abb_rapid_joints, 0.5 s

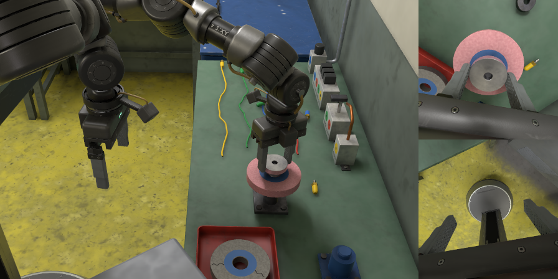R joints 121 9 -107 127 -62 17 -153, 381 -72 253, 0 0 -100, 0 -100 0, 110. L joints 94 -8 -132 31 -68 38 80, 684 118 131, 0 0 -100, 82 57 0, 57. Torso joints 808. Camera 657 -711 842, -12 77 -62, 99 16 1
T_ROB_R: MoveAbsJ [120.8,9.4,-107.0,127.1,-62.5,17.4,-152.6], vmax, fine, tool0;
T_ROB_R: g_MoveTo 110.0;
T_ROB_L: MoveAbsJ [94.2,-8.0,-132.2,31.5,-68.1,38.0,80.0], vmax, fine, tool0;
T_ROB_L: g_MoveTo 57.4;
Set_torso [807.6];

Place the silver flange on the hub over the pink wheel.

T_ROB_R: MoveAbsJ [120.8,9.4,-107.0,127.2,-62.5,17.4,-152.5], vmax, fine, tool0;
T_ROB_L: MoveAbsJ [92.9,-8.1,-132.3,30.9,-67.2,37.4,80.2], vmax, fine, tool0;
T_ROB_L: g_MoveTo 51.8;
